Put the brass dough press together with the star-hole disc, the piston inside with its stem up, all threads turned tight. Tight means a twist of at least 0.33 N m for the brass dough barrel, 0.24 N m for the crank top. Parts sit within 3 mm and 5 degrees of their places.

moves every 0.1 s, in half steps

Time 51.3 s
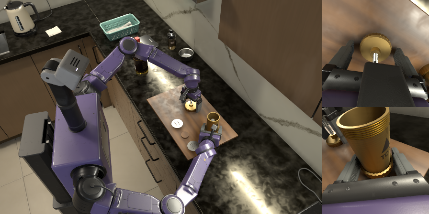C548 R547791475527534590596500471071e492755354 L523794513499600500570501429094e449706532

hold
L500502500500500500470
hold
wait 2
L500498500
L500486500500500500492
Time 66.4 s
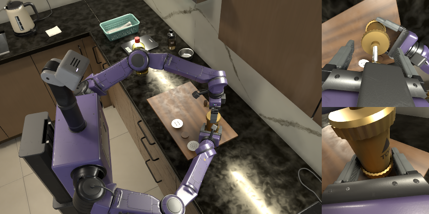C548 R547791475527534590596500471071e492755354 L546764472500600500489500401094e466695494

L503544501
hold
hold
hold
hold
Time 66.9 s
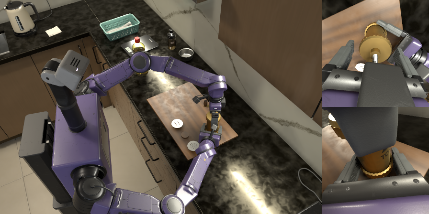C548 R547791475527534590596500471071e492755354 L546771472500600500494500400094e467697494

L500500500500500500470
hold
hold
hold
hold
L500500500500530500492
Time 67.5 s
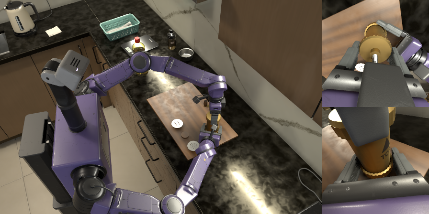C548 R547791475527534590596500471071e492755354 L546771472500600500494500400070e467697494

L500502500500576500500
L500502500500620500500
L500502500500648500500
L500504500500660500500e502506506
L502502499500666500500
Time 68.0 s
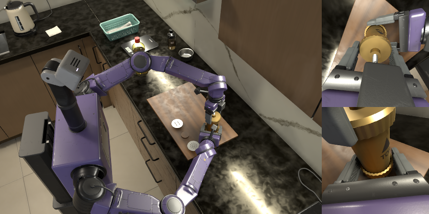C548 R547791475527534590596500471071e492755354 L546771473500600500434500425070e468698496

L500502500500668500500
L499502498500668500500
L499502498500668500500
L499504498500668500500
L499504498500668500500
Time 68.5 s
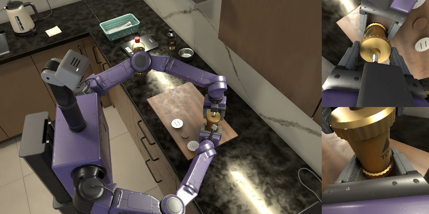C548 R547791475527534590596500471071e492755354 L547771473500600500405500531070e468700497

L499502498500668500500
L496502498498668501500
L496502498499668503500
L496502498499666503500
L497502499501666502500
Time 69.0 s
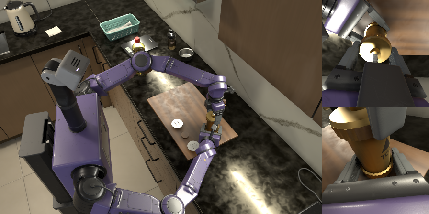C548 R547791475527534590596500471071e492755354 L547771472500600500481500598070e468702499

L496502501501666502500e501502502
L496502501500668500500
L496504501500668500500
L497504502501668502500
L497504502501668502500
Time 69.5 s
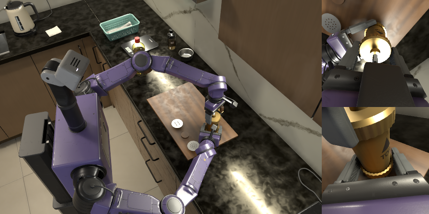C548 R547791475527534590596500471071e492755354 L547771472500600500576500564070e468702500

L497504502501668502500
L497504502500668500500
L498502504500668500500
L498502504500668500500
L499504503500666500500
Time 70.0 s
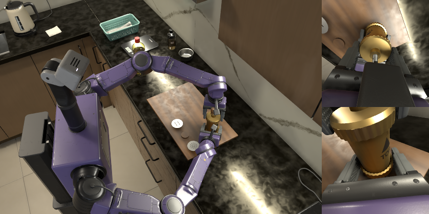C548 R547791475527534590596500471071e492755354 L546771472500600500593500464070e468703501

L499504503500666500500
L499504503500666500500
L499502503500638500500
L501502502500592500500
L501502502500548500500
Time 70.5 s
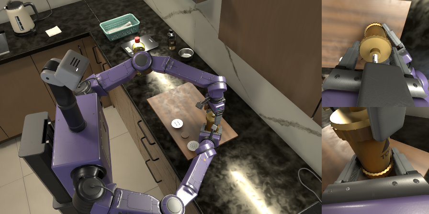C548 R547791475527534590596500471071e492755354 L546771472500600500535500406070e468704501

hold
hold
hold
hold
L501502502500500500524
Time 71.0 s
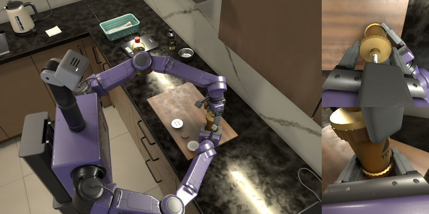C548 R547791475527534590596500471071e492755354 L546771472500600500527500404073e468704501

hold
hold
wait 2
L500484500e497486492
L500458500
L499440498500492500500
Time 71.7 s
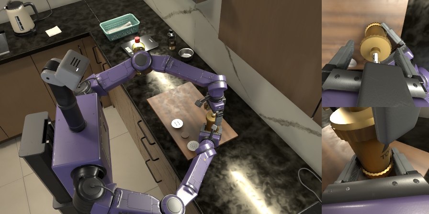C548 R547791475527534590596500471071e492755354 L546769473500600500527500404094e468703501

L496436498500478500500
L488450496500442500500
L479470497500400500500
L476484497500362500500
L483494499500340500500
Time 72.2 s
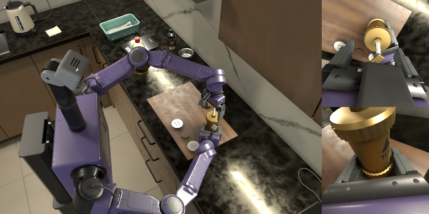C548 R547791475527534590596500471071e492755354 L544761472500600500569500428094e466698501

L490498499500328500500
L496500498500324500500
L499500498500324500500
L499500498500324500500
L500500500500324500500e499490491
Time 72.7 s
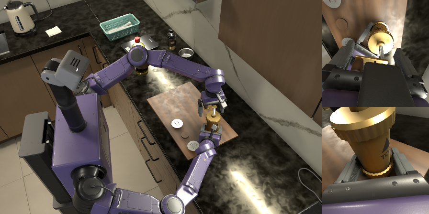C548 R547791475527534590596500471071e492755354 L543761472500600500596500529094e465697502

L500500500500322500500
L500498500500322500500
L500500500500322500500
L500500500500324500500
L500500500500324500500
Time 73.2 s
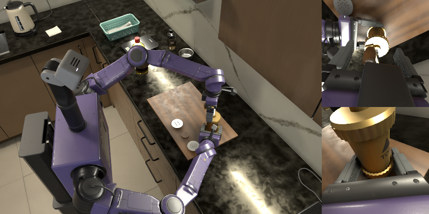C548 R547791475527534590596500471071e492755354 L543761472500600500515500599094e465695500

L500500500502324499500
L500500500502324499500
L500500500502322499500e498488489
L500500500500322500500
L500500500500322500500
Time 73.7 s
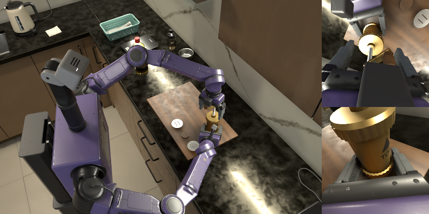C548 R547791475527534590596500471071e492755354 L543761472500600500424500565094e465694499

L500500500500324500500
L500500500500324500500
L500498500500324500500
L500500500500324500500e496488483
L500500500500322500500
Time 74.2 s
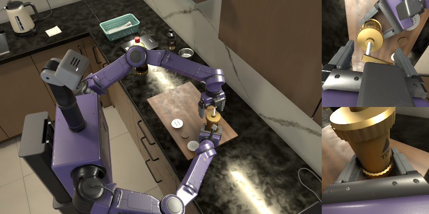C548 R547791475527534590596500471071e492755354 L543761472500600500413500450094e464692497

L507502500500322500500
L517504503500324500500
L522520504500354500500
L519546504500402500500
L514560503
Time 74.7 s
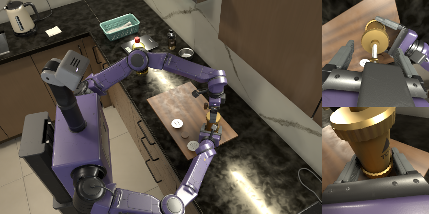C548 R547791475527534590596500471071e492755354 L546764472500600500489500401094e466693493

L508560502
L503542501
L500524500
hold
L500504500
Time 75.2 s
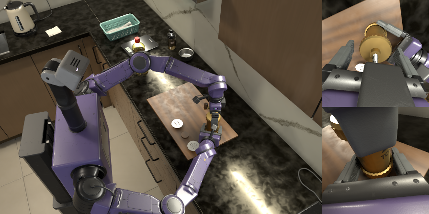C548 R547791475527534590596500471071e492755354 L546771473500600500494500400094e467697494

hold
hold
L500500500500500500470
hold
hold
L500500500
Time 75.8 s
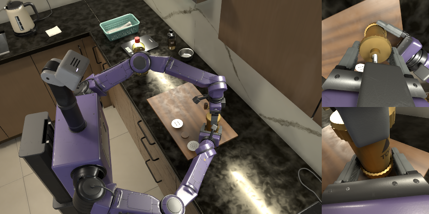C548 R547791475527534590596500471071e492755354 L546771472500600500494500400071e467697494

hold
L500502500500530500491
L500502500500574500500
L500504500500618500500
L500504500500646500500
L500504500500658500500
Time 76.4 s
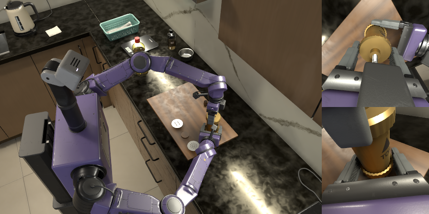C548 R547791475527534590596500471071e492755354 L546771473500600500460500408071e468698495

L500504500500664500500
L500504500500664500500e502506506
L500504500500666500500
L499504498500666500500
L499504498500666500500
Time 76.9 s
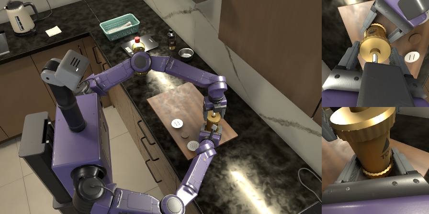C548 R547791475527534590596500471071e492755354 L547771473500600500400500497071e468699496

L499504498500666500500
L499504498500666500500
L497504499500666500500
L497504499500664500500
L497504499500664500500
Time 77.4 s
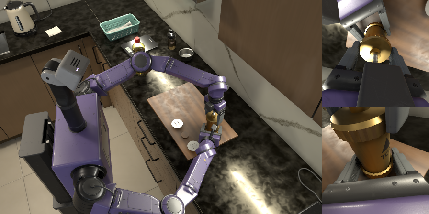C548 R547791475527534590596500471071e492755354 L547771473500600500439500579071e468701498

L497504499501664502500
L497504499501666502500
L497504499501666502500
L496504501501666502500e501502502
L497504502501666502500
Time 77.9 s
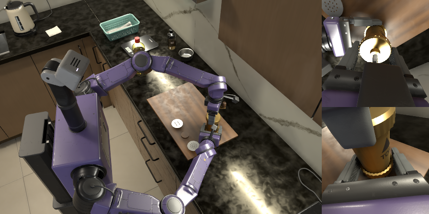C548 R547791475527534590596500471071e492755354 L547771472500600500547500588071e468702499

L497504502501648502500
L497504502501622502500
L497504502501586502500
L498504501500554500500
hold
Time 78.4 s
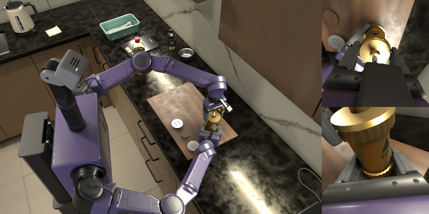C548 R547791475528534590595500470071e492754354 L546772473500600500594500535070e468703500

hold
hold
hold
L503502501500500500500
hold
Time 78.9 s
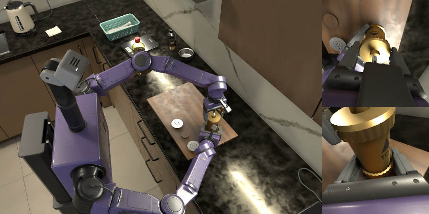C548 R548791475529534590595500470071e493754354 L546772473500600500595500532070e468703500

hold
hold
hold
L500500500500502500524
hold
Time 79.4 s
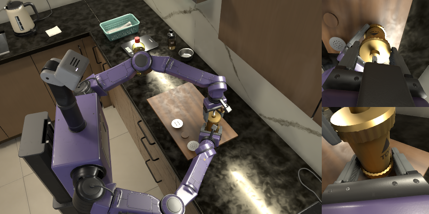C548 R548791475528534590596500470071e492755354 L547772473500600500595500532070e468703500

hold
L500500500
L500490500500502500500
L497470502500506500500
L497440502
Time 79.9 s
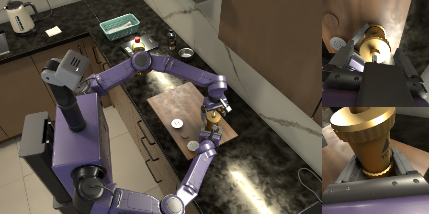C548 R548791475527534590596500471071e492755354 L547770473500600500595500530094e468702500

L498408504
R498500501500500500523 L497380502
L498358501
L493356500499500496500
L478374500500500486500
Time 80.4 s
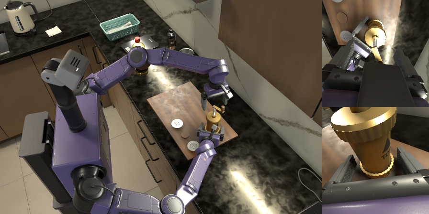C548 R547791475527534590596500471094e492755354 L546748473501600500596499529094e465694497

R498492494 L456404503499500474500
R494480480 L430440506500500464500
R488464465 L412466506497500456500
R482446445 L411484504496500450500
R478432428 L424490498496500450500
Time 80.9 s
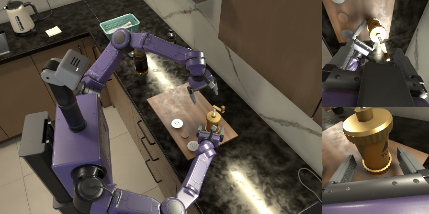C548 R546786470527534590596500471094e493751349 L534737475526597500592476530094e449683514

R474424418 L448496494497502463500e425488567
R476424420 L471498493
R479436432
R483452449
R490470471
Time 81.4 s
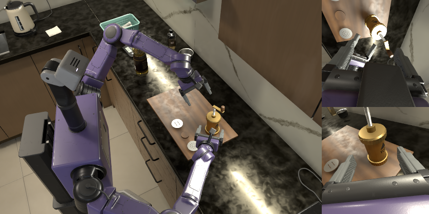C548 R543775457527534590596500471094e493739334 L529737474538593499589464529094e440681523

R493484486
hold
hold
hold
hold
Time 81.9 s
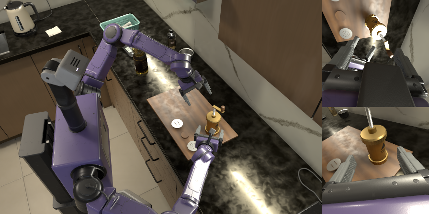C548 R542773456527534590596500471094e492738331 L529737474537593499589465529094e440681523

R500500500
hold
hold
hold
hold
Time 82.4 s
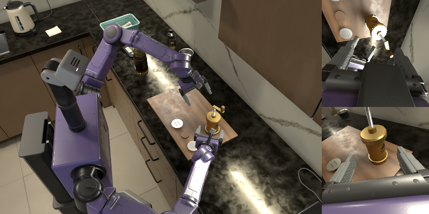C548 R542773456527534590596500471094e492738331 L529737474537593499589465529094e440681523

done
